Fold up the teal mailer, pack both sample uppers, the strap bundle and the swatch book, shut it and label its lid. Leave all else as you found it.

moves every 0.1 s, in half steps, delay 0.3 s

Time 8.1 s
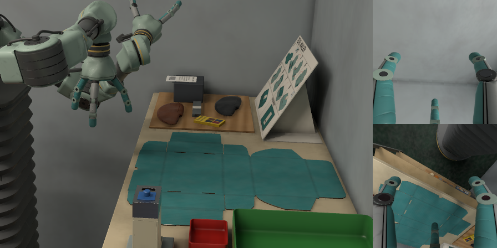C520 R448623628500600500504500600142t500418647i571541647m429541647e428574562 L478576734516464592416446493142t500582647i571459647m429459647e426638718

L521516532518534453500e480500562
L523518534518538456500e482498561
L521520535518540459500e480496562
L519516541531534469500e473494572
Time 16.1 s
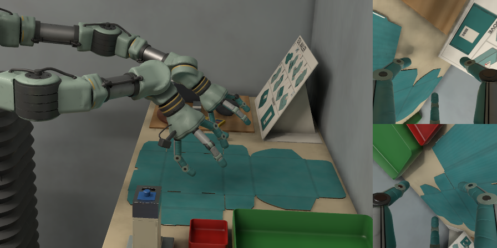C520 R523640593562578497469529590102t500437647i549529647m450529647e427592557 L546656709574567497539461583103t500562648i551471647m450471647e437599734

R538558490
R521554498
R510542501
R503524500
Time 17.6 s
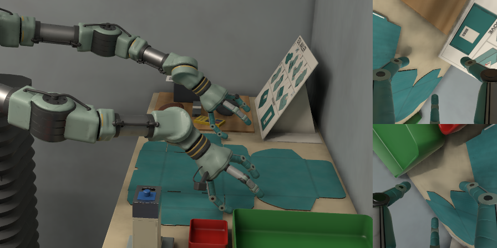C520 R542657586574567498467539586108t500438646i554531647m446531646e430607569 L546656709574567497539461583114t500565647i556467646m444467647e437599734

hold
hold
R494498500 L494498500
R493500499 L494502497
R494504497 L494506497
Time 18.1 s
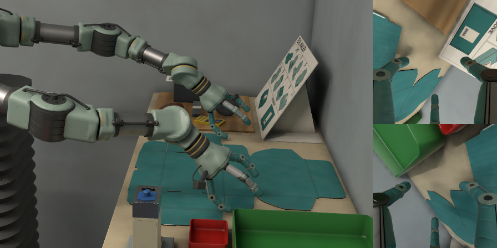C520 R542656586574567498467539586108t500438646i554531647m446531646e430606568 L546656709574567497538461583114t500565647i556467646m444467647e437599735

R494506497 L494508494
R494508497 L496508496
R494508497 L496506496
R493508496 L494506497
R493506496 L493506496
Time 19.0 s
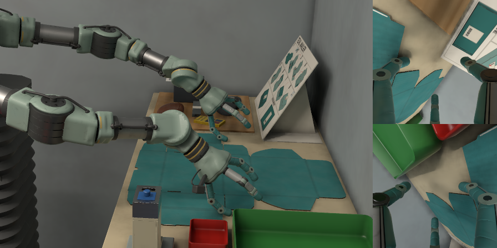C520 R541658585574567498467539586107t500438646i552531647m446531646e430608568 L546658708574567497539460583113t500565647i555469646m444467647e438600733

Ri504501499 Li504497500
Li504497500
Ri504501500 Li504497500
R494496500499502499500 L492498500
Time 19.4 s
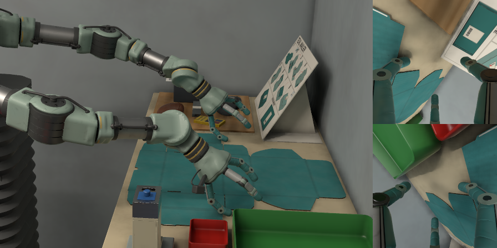C520 R541659586574567498467539586107t500438646i552530647m446531646e430608568 L546658708574567497539461583113t500565647i555469647m444467647e438600733

R490498499 L487500499i504497499
R483502497 L480502497i504496499
R469504497499502501500 L469504497500500503500
R456504499499502504500 L456504499
R445504499500502508500 L445504499500500506500i506495499
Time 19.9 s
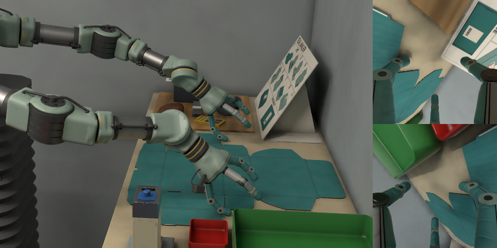C520 R541658585574567498468539586108t500438646i554531647m446531646e429608568 L546658708574567497539460583113t500565647i555468647m444467647e437600734

R439504502500500508500i505503499 L439506502500500508500i507495498
R436504505501500510500i506504499 L435506503500500511500i508495498
R436504505501500510500 L435506503500500511500i509495498
R436504505501500510500i507505499 L435506503501500510500i510495498
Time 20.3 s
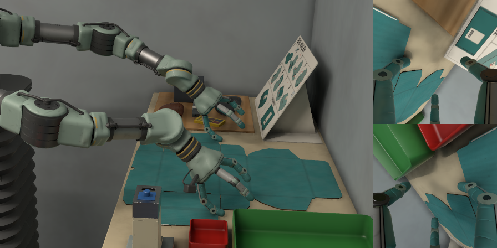C520 R536659585573568496468539586106t500438646i552529647m446531646e427608562 L541658707573568497539461583112t500565647i554468647m444467647e436599739

R435504503501500510500 L435506503500500508500i510495498
R434506505501500510500i507505499 L435506503501500510500i511494498e487488530
R434506505499500510500i508506499 L435508503500500511500i511494497e486484528
R435506503499500510500 L436508505500500511500i512493497
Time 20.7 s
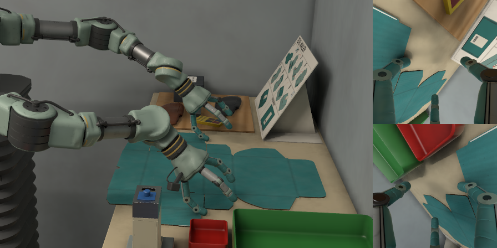C520 R526659585570572497466537586106t500438646i552529647m446531646e423607554 L531659708570572497541463583112t500565647i554468647m444467647e433596747

R436506505500500511500i509506499 L436508505500500511500
R436506505501500510500i510506499 L436508505501502510500i512493497
R439506505501500510500 L438508503500502508500i512493497
R446506503i511506498 L446508503500500508500
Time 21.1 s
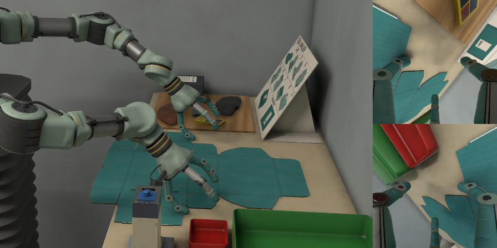C520 R515660586566575497464536586106t500438646i551530647m446531646e419605547 L520659708566575498543465583112t500565647i555469647m444467647e430593753

R459506502500500506500i511507498 L458508503i513492497
hold
R487506501i511507498
Ri512507498
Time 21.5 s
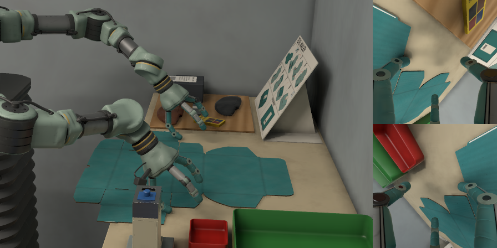C520 R506660586562578497462533586106t500438646i552530647m446531646e416604543 L511660708562578497545467583113t500565647i555468646m444467647e427591758

Li513491498
Ri513508497 Li514491498
hold
R497496500i514508497 L496498501i514491497
R500482500i514508498 L499486501
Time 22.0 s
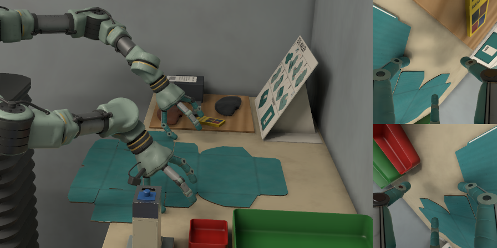C520 R503660586561579497462533586106t500438646i552530647m446531646e415604542 L508660708561579497545468583113t500565647i555468646m444467647e426591759

R503464500503502503500i513508498e508476503 L497468497501502501500i514491496
R504448501506504503500t500501500i509506498m501500500e507470501 L494452489501504501500t500499500i510494497m501500500e503466492
R506448500514508503500i500501500e506474500 L477452472506512503500i497502500e507462490
R504462501525512506500t500502500i497498501m502499500 L455468452511520506500t500498500i490506502m502501500
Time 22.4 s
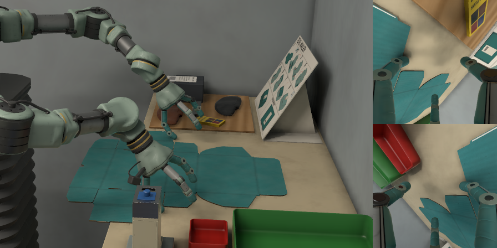C520 R503660586561579497462533586110t500438646i556532646m446531646e415603542 L508659708560580497546468583116t500565647i558466647m444467647e426590759

R501480501534516508500i492495502 L437490435517526508500t500499500i494504502
R501492501538518510500t500502500i491494501m503498500 L428502425518530510500t500490501i486508504m513508501
R501498501540520511500t500501500i489493501 L425508420520530511500t500499500i495504501m504503500
R500500503541520513500i495497500m503498500 L420510421518532513500t500499500i495503500m503502500
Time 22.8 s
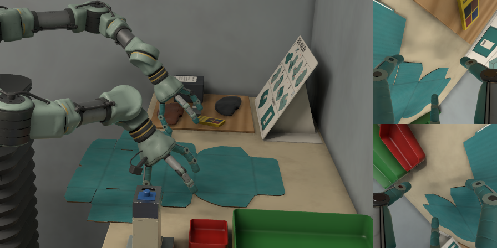C520 R504653586559581500465526590114t500439646i563537645m447531646e415599541 L506653705559581496551467580118t500564647i563463645m444468647e427584759

R500498503542520511500i495497500 L420510421518532513500t500503500i502499499m501501500e527478445
R500498503542520511500t500501500i495497500m503498500 L420508421518532513500t500494500i490506500m514508499
R500500503541520510500t500503500i495497500 L420508421520532511500t500498500i497502500m503502500
R499500501540520511500t500504500i495497500m504498500 L420510421520532511500t500496499i492505499m501500499
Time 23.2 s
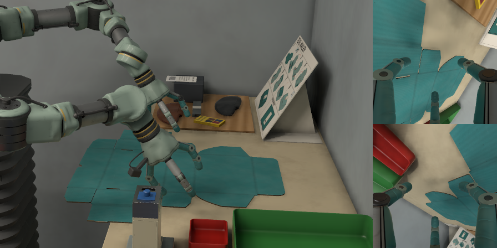C520 R504652587554583512474503597102t500441646i552530646m450529646e414602540 L494654692553585496565462566103t500560647i554469648m451472647e430581753

R499500501540520511500t500504500 L420510421518532510500t500497500i498501499m498498500
R500500503541520513500t500503500i496498500m504498500 L420510421517530511500t500495500i497502500m501500500
R500500503542520511500t500503500 L423512427517530511500i496502500m503502500
R499500504542520511500t500503500i496498500m503498500 L429516432517528511500t500496500i496502500m504503500e519492421
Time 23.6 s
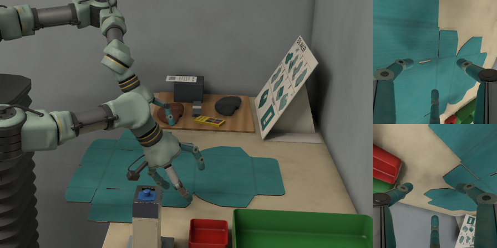C520 R505653588550582526486478597094t500443646i547527646m453527646e412605539 L481656678546588496579461548092t500557647i548472647m457475647e434577743

R499500504541520510500t500504500 L442526451513522507500t500496500i496502500m503502500e515502433
R499500504540520511500t500501500m502499500 L456536468507512504500t500496500i496502500
R499500504540520511500t500510499i487492498m513492498 L470538487503506503500t500495500
R499500504540520511500t500505500i497498500m504498500 L482536499t500494499i492505499m509505499
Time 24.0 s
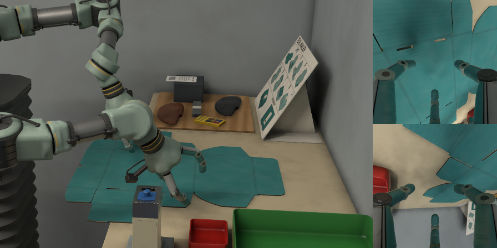C520 R505653588548578540500455589086t500447646i544525646m456525646e410610539 L468659665540592498588462529084t500552647i544475647m458476647e438575730

R497500506542520511500t500505501i499499501 L490528501t500499500i499500500m501500500
R499500504542520511500t500501501i502501501m499501501 L496520501t500499500i501500500m499499500
R499502504540520511500t500502500i497498500m503498500 L497514500t500501500
R500506506537518511500i499500500m500500501 L499512501i503497501
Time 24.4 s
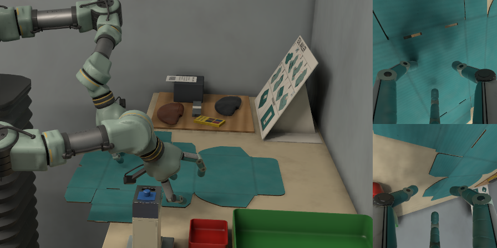C520 R505653589549571551513436576068t500455646i535520645m465521645e408615539 L462665661538593499590463523074t500546647i539477647m461478647e440578724

R500516508530514507500t500505499i495497499m505497499 Li503496501
R501530513520510506500t500501500i499500500m500499500 Li503495501
R500534514t500504499i494497499m506496499 Li503495501
R500532514504502501500t500500501i501501501m499501501 Li504495500
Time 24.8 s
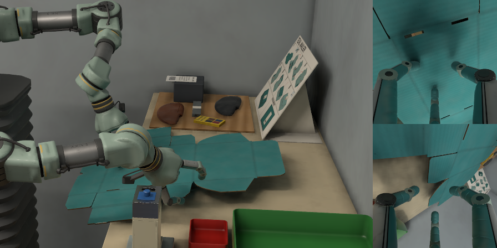C520 R505654590551561561526422556068t500456647i536521646m464521646e406620539 L462668661538593499590464522073t500546646i538480646m461477646e440580724

R499522510
hold
Li503496501
R497498503
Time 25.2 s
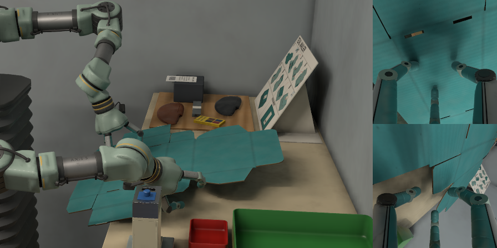C520 R506659592552557564531418548061t500460646i532519646m467519646e405625541 L462668661538593499591464522075t500546646i539478646m461477646e440580724

hold
hold
hold
Li502498500
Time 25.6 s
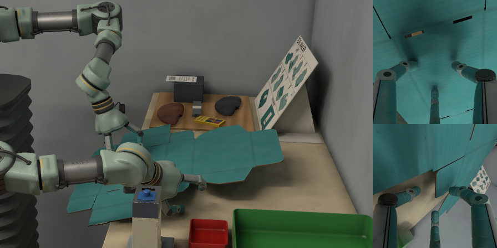C520 R506661592552556565530418548065t500459647i535521647m465521647e406626542 L462668661538593499591464522076t500546646i540476646m461477646e440580724

R500498503 Li502499500
hold
Li502499501
R499496504
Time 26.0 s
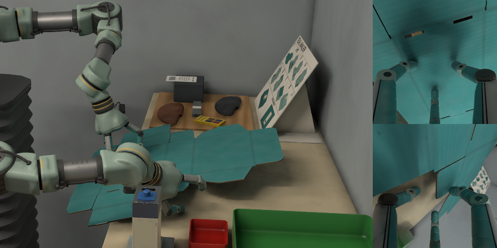C520 R506661592552556565530418548065t500459647i535521647m465521647e406626542 L462668661537593499591464522076t500546646i540476647m461477646e440580724

Li502499501
Li502500500
hold
R499496504 Li501500500
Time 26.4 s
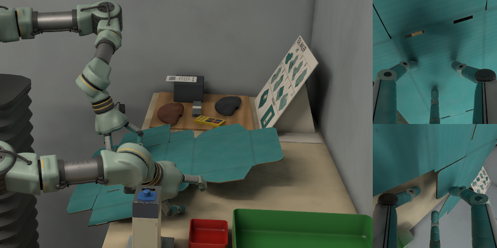C520 R506661592552556565530418548065t500459647i535521647m465521647e406626542 L462668661537593499591464522076t500546646i540476647m461477646e440580724

R497496514
R497496525
R496496541
R493496550
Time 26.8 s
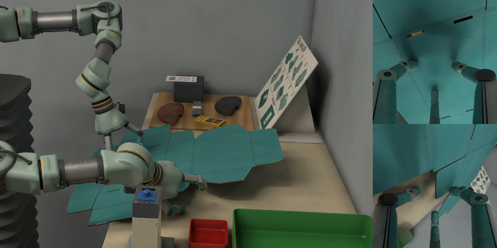C520 R506661593552556565530418548065t500459647i535521647m465521647e406626542 L462668661537593499591464522076t500546646i540476647m461477646e440580724

R493492550 Li501500500
R495488542 L500496503
R497484528 L500490503
R499484516 L501480501i501501501
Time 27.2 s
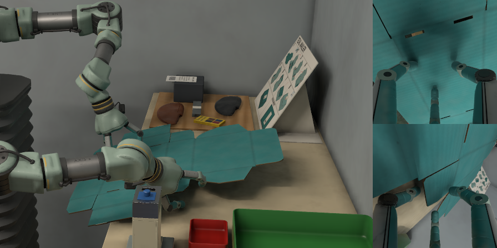C520 R506661599552556565530418548065t500459647i535521647m465521647e407627543 L462668661537593499591464522076t500546646i540476647m461477646e440580724

L503472503
L504466501
L510466501500498503500
Rt500501499 L523468500500494508500i499501500
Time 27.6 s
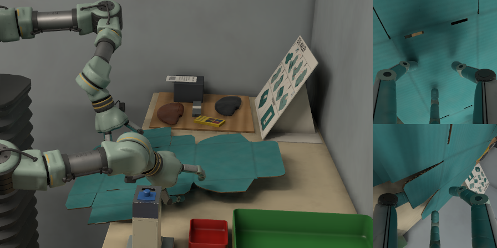C520 R505659603552556564530418548065t500459647i535521647m465521647e407626544 L462666661538593499590464522076t500546646i541476647m461477646e440580724

L542480500499486518500i499500499
L559490500496482527500
L574500500496478533500
L579504500496476535500
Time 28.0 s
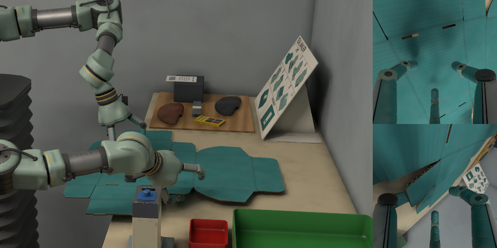C520 R505659603552556565530418548065t500459647i535521647m465521647e407626544 L465661661535594500591466524076t500546646i541477647m461477646e440576725

L579504500497474537500
L574508500496476535500
L557518500496482527500
L538532501497488517500
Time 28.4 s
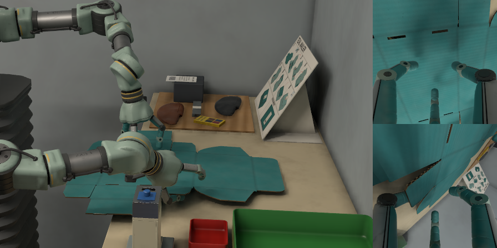C520 R506659603552556565531418548065t500459646i535521647m465521647e407626544 L476662661517599501592484536076t500546646i540477646m461477646e440579722

L520538503
L508538503
L500534503
L497530503m499501500
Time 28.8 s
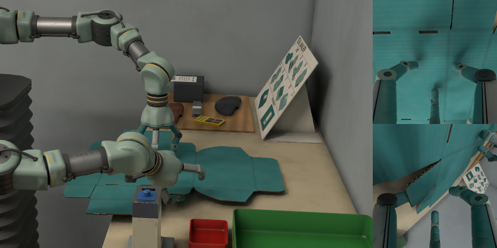C520 R506659603552556565530418548065t500459646i535521647m465521647e407626544 L485666660501600500589499546076t500546646i540477646m461477646e442585714

L497532503500500500500i499500501
L499536504m498501501
hold
Li498500503m498502502
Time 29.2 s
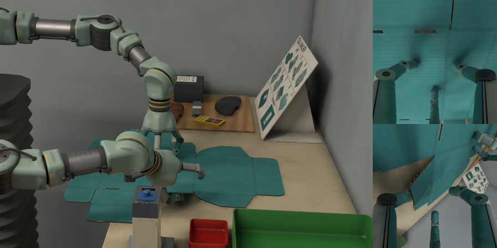C520 R505659603552556565530417548066t500458646i535521647m465521647e407626544 L486669660501600500589500546076t500547646i541477645m461476646e442588712

Lt500500501
Lm497503502
Rt500501501 Li497500503
hold
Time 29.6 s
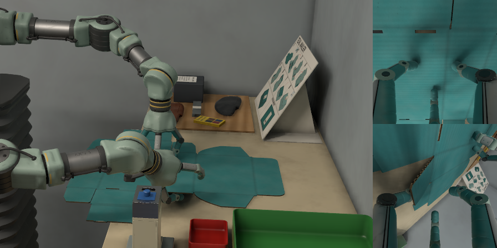C520 R505659603552556565530417548066t500458646i535521647m465521647e408626544 L486669660500600500589500546076t500546646i541477645m461476646e442589711

Lm496503502
Rt500502500 Lt500499501
R504500501
Rt500502499
Rt500502499 Li497499502m495503501
Rt500502499 Lm495504501
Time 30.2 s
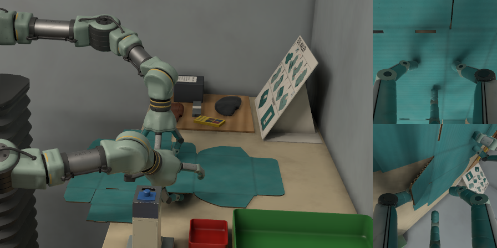C520 R505659603552556564530418548066t500458647i535521647m465521647e408626544 L486668660499600500589501546076t500546647i541477646m461476646e442589711

Li496499502
hold
Lm494504501
R501498501
R500494500501500499500i499499500m501499500
R500486503t500504499i496497499m505497499 Lt500500499m494505501
R499476510501498499500t500508498i490494497m510494497
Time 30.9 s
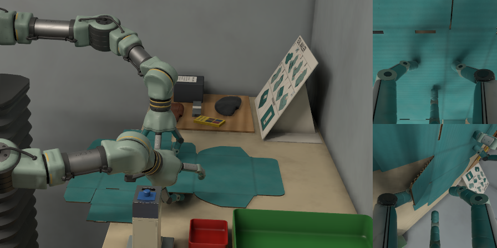C520 R505659603552556565530418548065t500459647i535521647m465521647e408626545 L486668660500600500589500546076t500546647i540477646m461476646e442589711

R500466523499494499500t500513497i484491495m516491495 Lm493505501
R500460537497488500500t500501501i502501501m498501501 L497536503500498497500t500499500i496499502
R502462549496486499500
R503466559496486499500t500495502 Lm493505502
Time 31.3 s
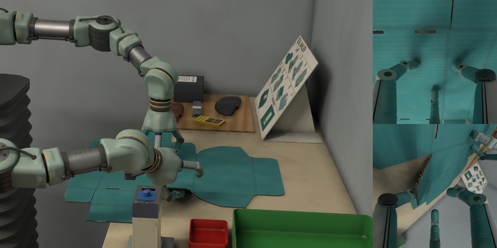C520 R505656604552555565529417547053t500463646i529517645m472517645e408626544 L486668660499600500589501546076t500546646i540477646m461477646e442589711

R502478564494486500500t500498501
R503488568496486499500m498501500 Lt500498501
R503500568496486499500 Li495498502m492504502
R503512568496484499500t500500499
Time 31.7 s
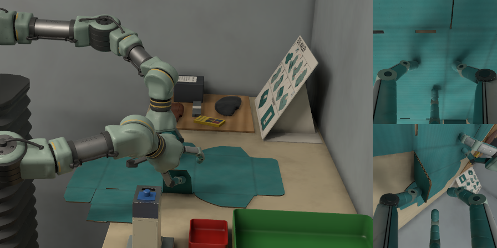C520 R505650611547556568525418551058t500462647i532518647m469518647e411623546 L486668660499600500589501546076t500547646i541478646m461477646e442589711

R502522564496484499500t500501499
R503532559496484499500
R502542549496484496500t500502499 Lt500498500i495498502m491505501
R502548541496484496500
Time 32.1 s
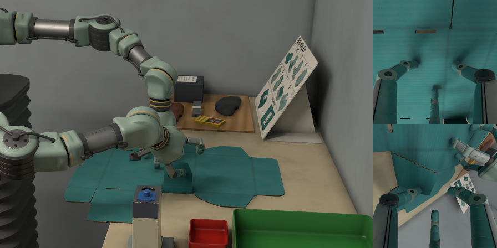C520 R505650623542558570520419555061t500460647i533519647m467519647e416622552 L486668660499600499589501546076t500547647i540478647m461477647e442589711

R500542528497486497500 L497532503i495497502
R500530517499490499500 L497526503t500499500i496497502m490503501
R500508503497494500500 L497508503t500500499i497496502m489503501
R499488490496498501500t500500501i498499500m502499500 L499484504500496497500m490502500
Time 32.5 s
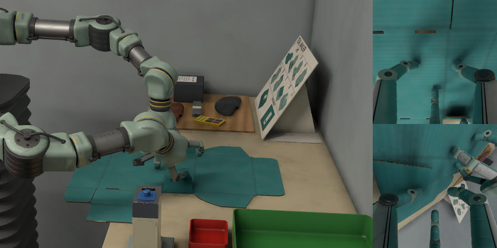C520 R505657631536559572512420559059t500462646i533519647m467519647e419624559 L486668660499600499589501546076t500546647i540477647m460477647e442589711

R497470475494500500500t500502500i495497499m505497499 L501468510496490496500t500501500i499496501m490501500
R494458460493502501500t500510498i485491495m515491495 L503456517489482494500m497499499
R490452439490502499500t500519494i476486490m524486490 L504452530483472494500i502501499m506497500
R486454424489502500500t500523491i472484485m528484485 L506462540477466494500i502503498m503494499
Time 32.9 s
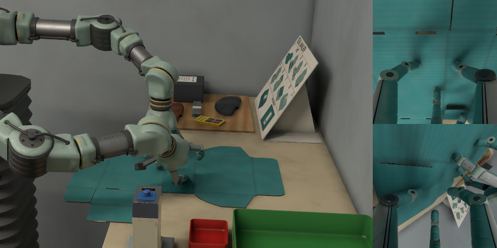C520 R505659631534560573511421560058t500463646i532518647m468519647e420624561 L486668661499600500589501546079t500546646i538475648m452480647e442588711

R477458410489502500500t500494503i509506504m491505504 L512472545475460494500m506498500
R466458404490500501500 L516478547473458496500t500499500i499503499m502499500
R452460418487496499500i520512509 L514480545473458496500t500494499i493505499m508503499
R445464442483490494500t500497502i507504503m493504503 L512480545473458496500t500498500i500501500m504502500
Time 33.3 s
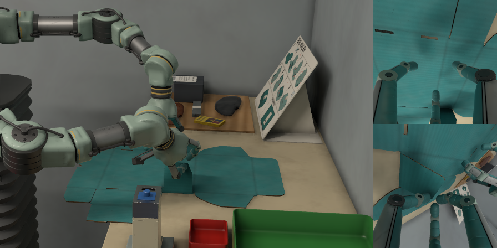C520 R504652620535564569511424565005t500484639i507504636m493504636e419619554 L488661665503599490580503560080t500547647i539476647m455476647e441585721

R442474473476484487500t500498500i505502501m496503501 L512480545473460496500i501499500m503501500
R445488496470478485500t500489500m497502500 L513478547473460496500m501501500
R448496510466476480500t500497499 L513478547473458496500i501499500
R451500516463474480500 L512480545473458496500t500499500m501501500
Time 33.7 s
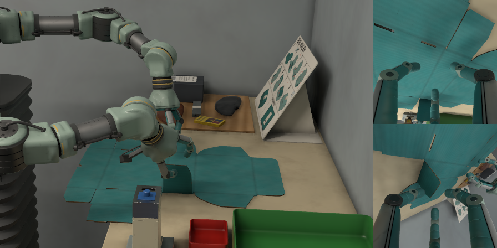C520 R497646607534568564508430571047t500469647i527516647m473516646e413613543 L491658672510597477564512576072t500544646i537479646m460477646e438587735

R451500516463474480500t500501500i503502500m497501500 L512480545473458496500t500497500i496502500m503502500
R451500516463472480500t500499500 L513480544473460496500t500499500i500501500m501500500e469518557
R451500516463472480500t500497500i503502500m497502500 L513484544472460500500i499501500m501500500e472520551
R451502516463472480500t500499500i501501500m499501500 L514488542469462503500
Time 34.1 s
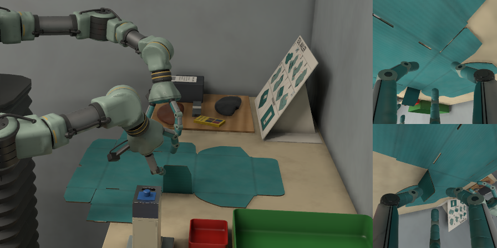C520 R489646608534576555490445583053t500464646i530517647m470517646e409609538 L493655679519592466544523587073t500544647i538478646m461478646e433590748

R452504517465474482500t500497500i502501500m497502500 L517496542468466507500
R453502519465474482500t500499500m498501500 L521498541465468510500t500499500m501501500
R459504524465472485500t500497500i503502500m497502500 L521500541465468510500t500497500i496502500m504502500
R463510531465468487500t500499500i502501500m499501500 L520504540462468510500t500499500i499500500m501500500
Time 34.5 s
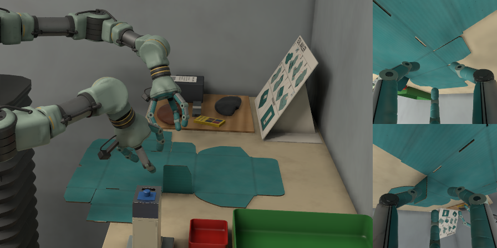C520 R481647610536583543471466589059t500462647i533519647m468519646e409605536 L496653686528585456524538589070t500543647i537479646m462478646e427593758

R470512538465466490500t500497500i502501500m498501500e536472532 L520502540462468510500
R475514543466464492500t500498500e541472541 L520504540462470510500m499500500
R478516545467464493500t500498500i502501500m498501500 L521502541465470510500
R476518547466464495500 L520506540465470510500t500499500m500501500
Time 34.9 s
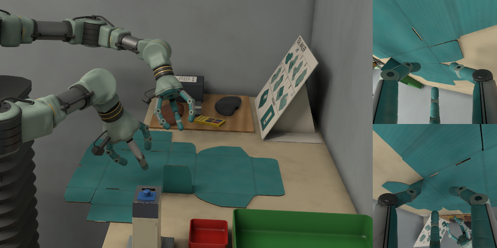C520 R474648614537587532454487588064t500460647i535520647m465520646e411602537 L500653692533577445505557582066t500542647i535479646m464479646e423599764

R479518547466466495500t500499500m498501500 L520504540465468510500
R479516547466466495500t500498500i501501500 L520504537463470511500m501500500
R478518545466466495500i501501500 L517512528469474509500
R478516545466464495500i502501500m499501500 L513524518476480507500i499501500
